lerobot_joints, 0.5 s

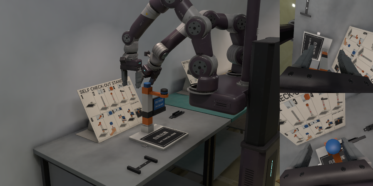R joints -54 11 59 59 -46 47 -84, 436 128 294, 55 -13 -82, -20 -98 2, 82. L joints 13 10 19 108 0 44 -96, 398 272 324, 0 0 -100, 99 13 0, 67. Torso joints 819. Base. Camera -547 1308 676, 63 -73 -27, -76 -65 -1
{"right_j1.pos": -53.9, "right_j2.pos": 11.3, "right_j3.pos": 58.6, "right_j4.pos": 58.5, "right_j5.pos": -46.0, "right_j6.pos": 46.6, "right_j7.pos": -83.7, "right_grip.pos": 87, "left_j1.pos": 13.5, "left_j2.pos": 10.3, "left_j3.pos": 18.7, "left_j4.pos": 107.5, "left_j5.pos": -0.4, "left_j6.pos": 43.5, "left_j7.pos": -95.7, "left_grip.pos": 71, "t1.pos": 819.2, "forward.pos": 0.0, "left.pos": 0.0, "turn_left.pos": 0.0}

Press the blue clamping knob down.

{"right_j1.pos": -59.2, "right_j2.pos": -0.4, "right_j3.pos": 56.3, "right_j4.pos": 66.5, "right_j5.pos": -42.0, "right_j6.pos": 54.0, "right_j7.pos": -85.1, "right_grip.pos": 87, "left_j1.pos": 13.5, "left_j2.pos": 10.2, "left_j3.pos": 18.7, "left_j4.pos": 107.6, "left_j5.pos": -0.5, "left_j6.pos": 43.5, "left_j7.pos": -95.7, "left_grip.pos": 71, "t1.pos": 819.2, "forward.pos": 0.0, "left.pos": 0.0, "turn_left.pos": 0.0}
